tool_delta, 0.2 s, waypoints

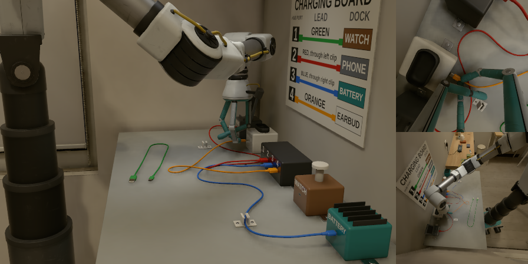R 116 355 1099, 3 100 -5, -98 2 -18, 31, tips 0 53 155, 8 -1 167, -4 -2 167. Base. Camera 362, 0 27 96, 100 0 0

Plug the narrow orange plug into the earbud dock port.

R500496500500499500502t500500500i486499492m513499494 B500500500
